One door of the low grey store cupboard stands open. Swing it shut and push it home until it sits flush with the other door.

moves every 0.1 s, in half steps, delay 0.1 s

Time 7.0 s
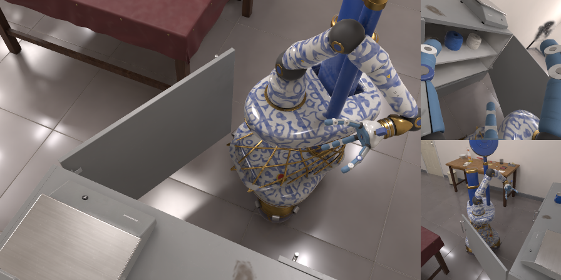C557 R590779425405514472471501596142t500418647i571541647m429541647e594721479

hold
R500496500
R500490500e500490500
R500482500e500480500
R499472502e501472498
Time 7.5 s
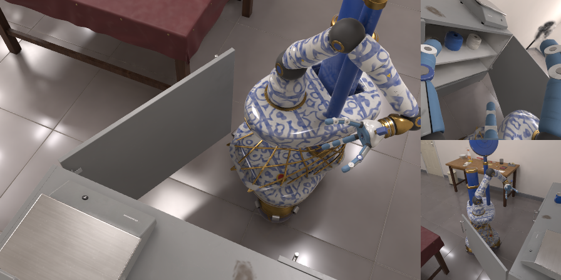C557 R590778425405514471471501596142t500418647i571541647m429541647e594721479

R499464502e500464500
R500456500e499458502
R500448500e498456503
R500450500e498456503
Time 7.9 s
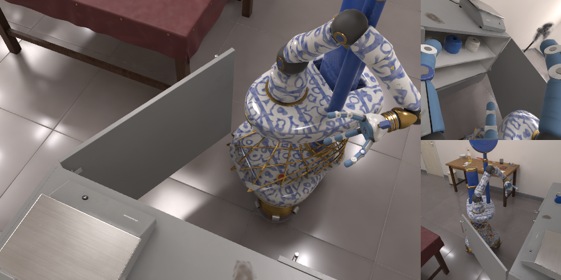C557 R590769425405514471471501596142t500418647i571541647m429541647e594713479

R500456500e500458500
R500458500e500458500
R500458500e500458500
R500460500e501458498
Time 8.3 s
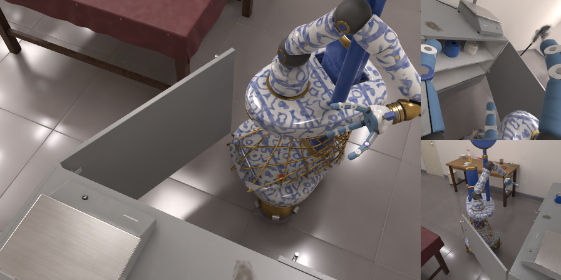C557 R590759425405514471471501596142t500418647i571541647m429541647e593704479

R500460500e501458498
R499456502e500458500
R499458502e500458500
R500458500e500458500
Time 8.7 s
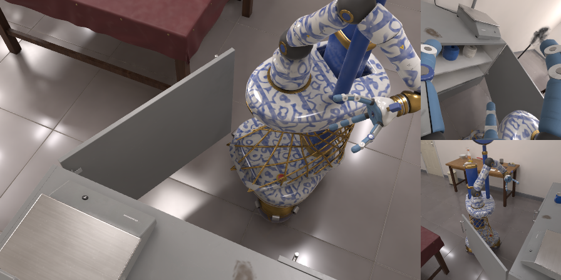C557 R590750425405514472471501596142t500418647i571541647m429541647e593694479

R500456500e500458500
R500458500e500458500
R500458500e500458500
R500456500e500458500
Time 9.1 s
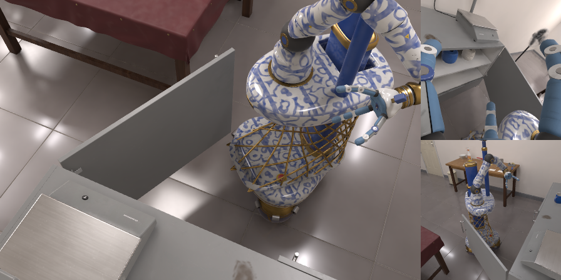C557 R590741425405514471471501596142t500418647i571541647m429541647e593685479

R500456500e500458500
R500462500e501460498
R500460500e500458500
R499458502e500458500
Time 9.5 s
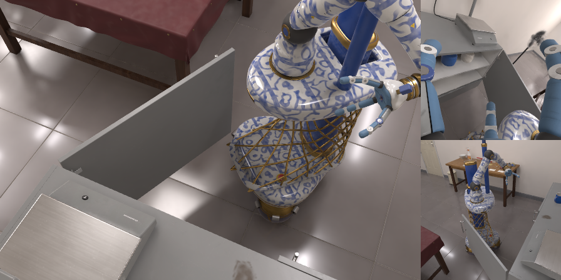C557 R590732425405514471471501596142t500418647i571541647m429541647e594676479

R499458502e500458500
R500458500e500458500
R500456500e500458500
R500458500e500458500
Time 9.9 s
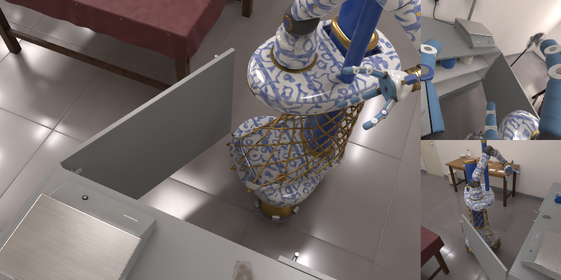C557 R590723425405514471471501596142t500418647i571541647m429541647e594667479

R500462500e501460498
R500470500e504462495
R499480502e504474495
R500490500e501488498
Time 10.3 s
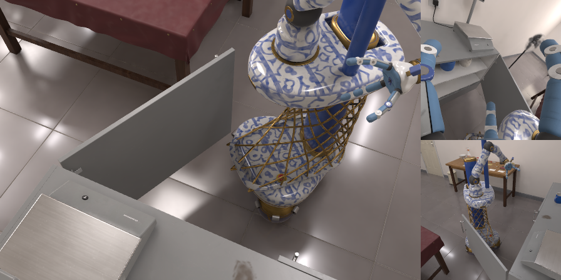C557 R590715425405514471471501596142t500418647i571541647m429541647e594659479

hold
hold
hold
R497498500
R487500500t500505500i496498500m504498500
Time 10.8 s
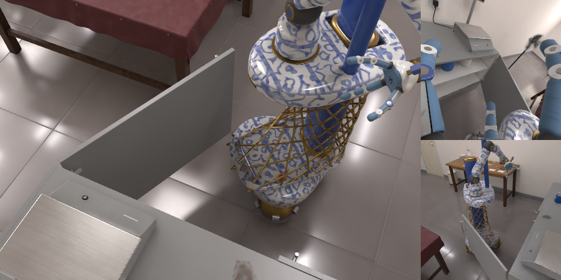C557 R590715425405514471471501596142t500418647i571541647m429541647e594657478

R472504501498502499500e493490512
R448510499498504496500i496498500m504498500e488486519
R428514496496506495500t500503500i497498500m503498500
R407518491496508492500t500503500i497498500m503498500
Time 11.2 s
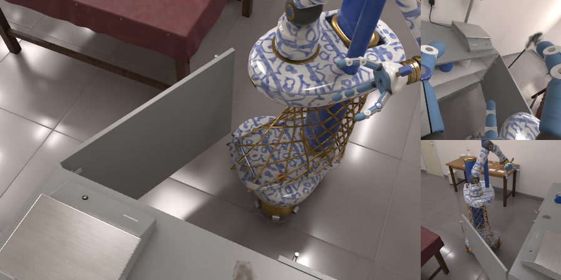C557 R581717424405515473473503596137t500423647i566538647m434538647e593655481

R396522489496508489500t500503500i497498500m503498500
R393524490494510488500t500503500i497498500m503498500
R393524490494512485500t500503500i497498500m503498500
R391522489494512485500t500503500i497498500m503498500
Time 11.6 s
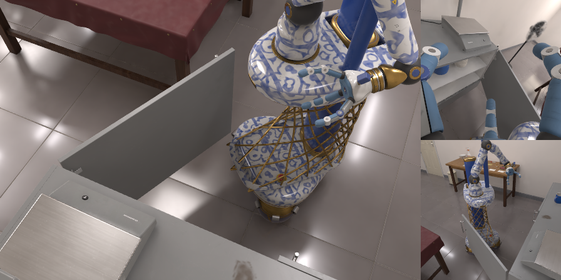C557 R559722422404521480481508598128t500427647i562536647m438536647e584652482

R390522490492512484500t500503500i497498500m503498500
R392522494492512481500t500503500i497498500m503498500
R392522494492514481500t500503500i497498500m503498500
R391522499489514482500t500503500i497498500m503498500
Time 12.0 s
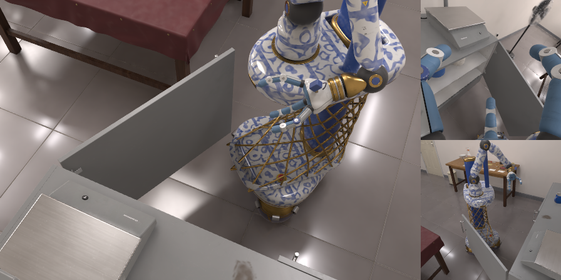C557 R536727420406532488493515599120t500431647i559534647m441534647e576651484

R390524503489514482500t500503500i497498500m503498500
R391524509487516480500t500503500i497498500m503498500
R392524511486518479500t500503500i497498500m503498500
R392524517486518479500t500503500i497498500m503498500
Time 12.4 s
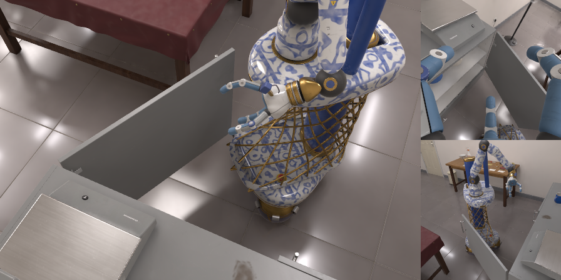C557 R512733421411545496508524597112t500435647i555531647m445531647e569650484

R394524525483518480500t500503500i497498500m504499500
R396526532480520480500t500503500i496498500m504498500
R400528537480522480500t500503500
R404530545480522480500t500503500i496498500m503498500e472504501
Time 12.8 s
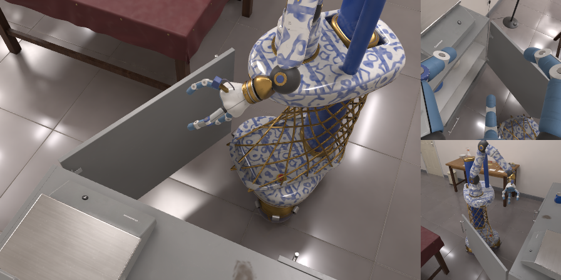C557 R490739427418558503527533590104t500439647i551529647m449530647e561651485

R406530552479522482500t500503500i496498500m504498500
R411530559476522482500t500503500
R415532567475524484500t500504500i496498500m504498500
R423534570475524484500i496498500m504498500
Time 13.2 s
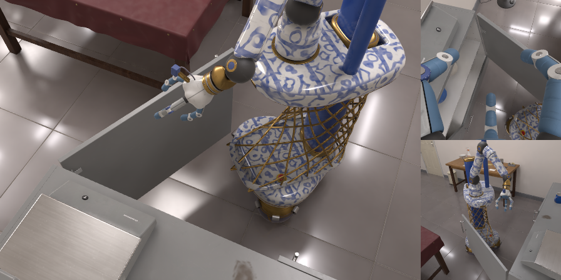C557 R470747438428570506547542578096t500442647i548527647m452528647e554651485

R429536575474524485500t500503500i496498500m504498500
R436538579474524485500t500503500i496498500m504498500
R442540584474524488500t500503500i496498500m504498500
R448542586474524488500t500504500i496498500m504497500
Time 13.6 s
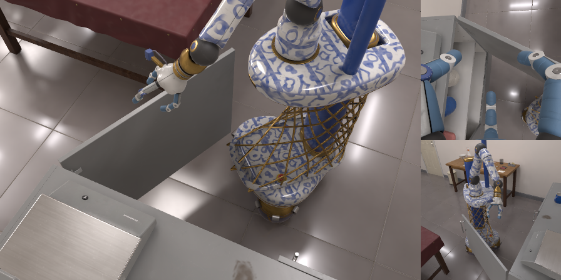C557 R455755454438578504565549558087t500446647i543525647m457525647e545653488

R453546590471524488500t500504500i496498500m504497500
R459548592470522490500t500504500i496497500m504497500
R467552595472522491500t500505500i496497500m504498500
R475554594473524492500t500505500i496497500m505498500
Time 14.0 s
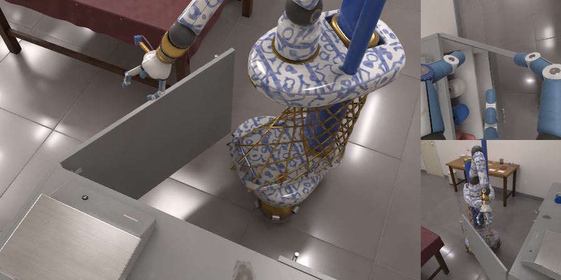C557 R445766473445583497578553535076t500451647i539522647m461522647e535655494

R479560594472524491500t500505500i495497500m505497500
R486564592472522491500t500505500i495498500m505497500
R493568590472522491500t500505500i495498500m505497500
R501574583473522492500t500505500i495497500m505497500
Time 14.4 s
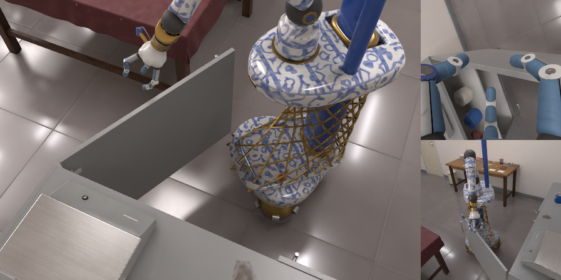C557 R441779493449585489585552509064t500457647i534519647m467519647e522659506

R506578579472522494500t500506500i495497500m505497500e444544578
R515584574470520493500t500506500i495497500m505497500e446550582
R521588566472520491500t500506500i495497500m505497500e450558577
R527588548474518491500t500506500i495497500m505497500e454562568
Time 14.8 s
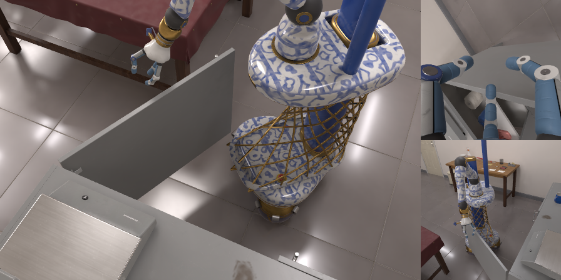C557 R443797509452585479588546484051t500464647i528516647m472516647e510668522

R528582536478516493500t500506500i495497500m505497500e460562560
R526570525482514494500t500506500i495497500m505497500e470556547
R521556516485510494500t500506500i495497500m505497500e478546536
R514536508491506496500t500506500i495497500m505497500e486532522
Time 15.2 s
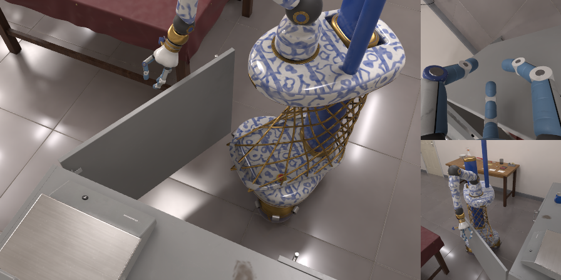C557 R448814516453584471587537467037t500471647i522513647m478513647e501681535

R509522504495504496500t500506500i495497500m505497500e493518512
R506510502t500506500i495497500m505497500
Rt500506500i495497500m505497500
Rt500506500i495497500m505497500
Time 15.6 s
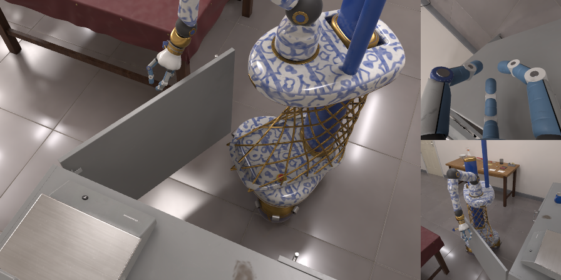C557 R450818517455584469587534464024t500479647i517510647m484509647e499686538

Rt500506500i494497500m506497500
Rt500506499i494497499m506497499
Rt500506499i494497499m506497499
Rt500505500i495497500m505497500
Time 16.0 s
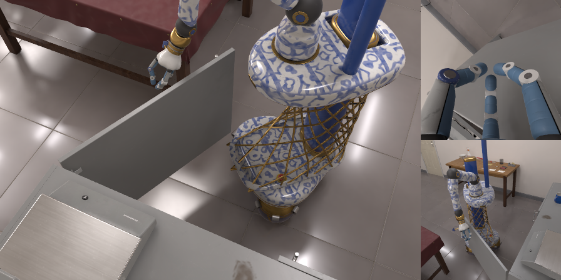C557 R450818517455584469587534464009t500486647i510506647m490506647e499686538

Rt500504500i496497500m504497500
Rt500504500i496497500m504497500
R502500497499500502500t500505500i496498499
R506500492t500505500
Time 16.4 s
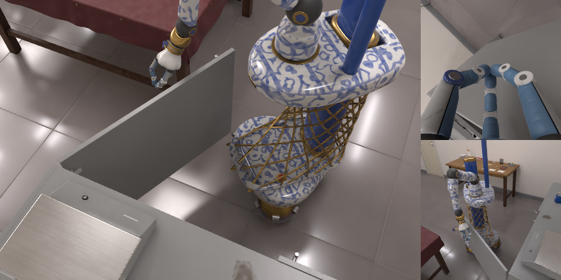C557 R450818517454583469587534464001t500491647i507504648m493503648e499686538

R512500484t500502499i496498498m504498498
R519498474t500504497i492496496m508496496
R529498464500498500500t500504497i492495496
R540500457
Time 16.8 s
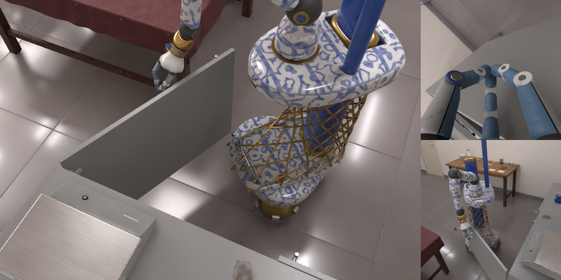C557 R454818512454583469587534464000t500492647i506504648m494503648e499685535

R544502451500496497500
R551502441501494496500t500505498
R549500437502492497500
R545500436502492497500i493497496m506497496
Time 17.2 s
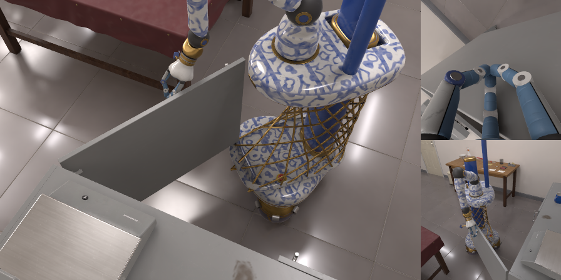C557 R464818501457584467589533467000t500491647i506503648m494503648e498684525

R543498435500492497500
R542498434500492497500e502496454
R540500433501490496500i494497496
R537500430501490496500
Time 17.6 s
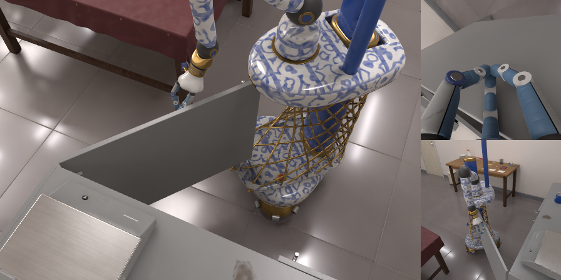C557 R473818487461585466591531473000t500492647i506503648m494503648e499682514

R533500430501492498500t500504498
R531500428501492498500
R528500429498490499500
R525498426498490499500
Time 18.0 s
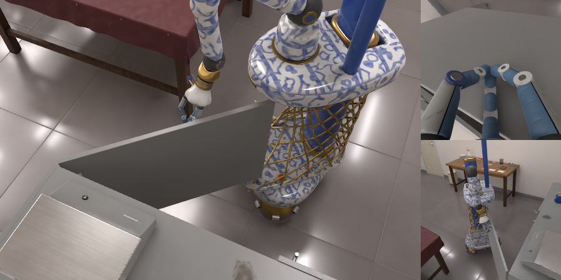C557 R481818472465586464593529479000t500492647i506503647m494503647e501682501

R523498425498492499500e515500454
R520500423497492500500e515502454
R516500425497492500500i494496497m505497497e516504455
R515498424497492500500e518504456
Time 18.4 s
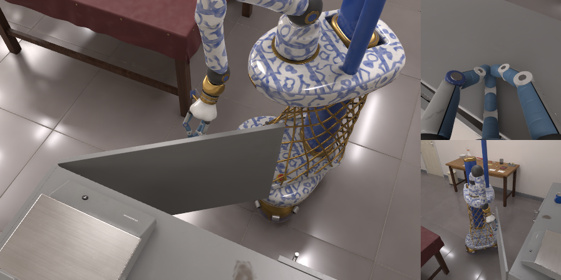C557 R486818456467586460595529485000t500492647i506503647m494503647e504682490

R512498424497492500500e517504458
R510500423497494500500e517506458
R507500423497494500500e517508460
R503498422496494502500e519510462
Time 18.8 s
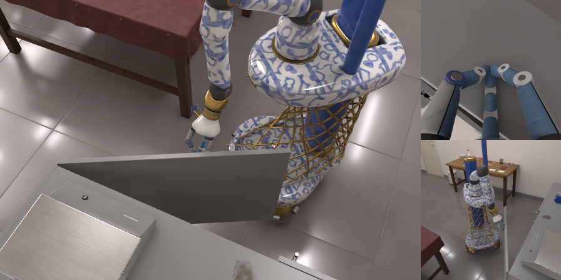C557 R489818439470585457595529489000t500492647i506503647m494503648e508683481

R500498423496496502500i495496497e518510463
R497498423496496502500e516512465
R495498424496496502500e515514466
R492498424494498501500e516514469
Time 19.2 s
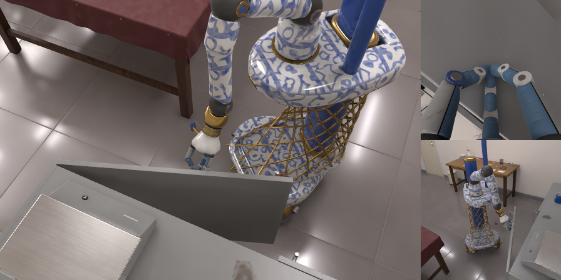C557 R488818423470584454595529492000t500492647i507503647m494503647e512686473

R491498426494498501500e512518471
R488500429496498502500e510520473
R486498432496500502500
R485498439496500502500
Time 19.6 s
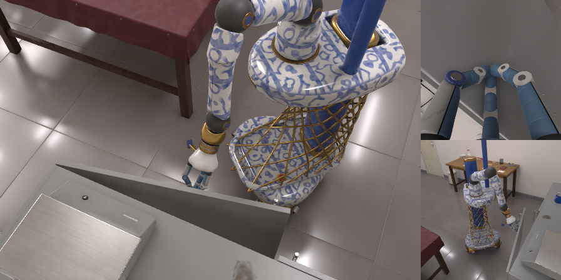C557 R486818407470582451595530492000t500492647i507503647m494503647e514689466

R483498445493500502500
R484500451
R485500456496500502500
R487498460
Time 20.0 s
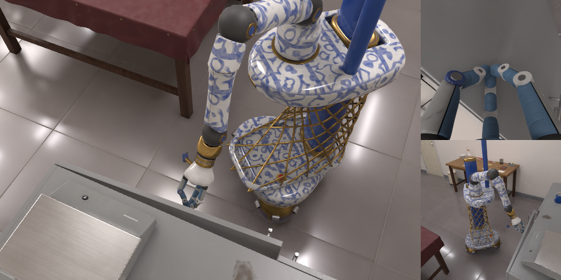C557 R483818395470580448595530491000t500492647i507503647m494503647e516694461

R487498468497502500500
R488498473t500503498
R491500478
R493500482
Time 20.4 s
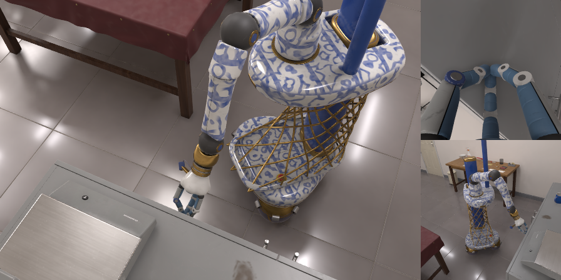C557 R480818388469579447595531490000t500491647i507503647m494503647e517697458

R494498488t500504498i495497497
R496498489t500505497i493496495m506496496
R496498489t500515491i479488484m519488485
Rt500525484i467482471m530481472
